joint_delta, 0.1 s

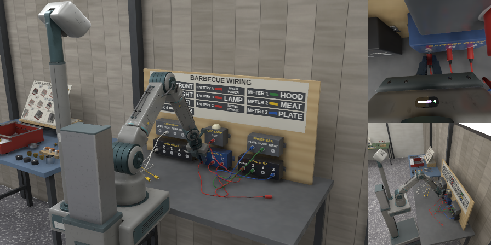R joints 1 47 -5 101 46 2 -40, 696 -61 49, 51 -7 -85, -16 -99 -1, 12. Torso joints 549. Camera -1039 -737 773, 88 40 -27, 41 -91 -2

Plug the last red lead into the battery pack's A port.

R488513481475502515508488
